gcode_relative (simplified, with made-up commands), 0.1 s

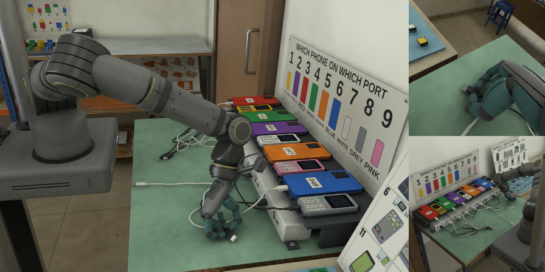R 429 -277 4, 38 -24 -89, -89 -37 -28, 5, tips 15 26 90, 15 52 91, 5 37 56. Base. Camera 297 -776 502, 14 88 -46, 99 -15 1

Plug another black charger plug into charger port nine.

G91 G1 X0.5 Y-0.2 Z-1.3 A-0.7 B1.7 C-0.1 S0.0
M100 (middle) 0.0 0.0 -1.5
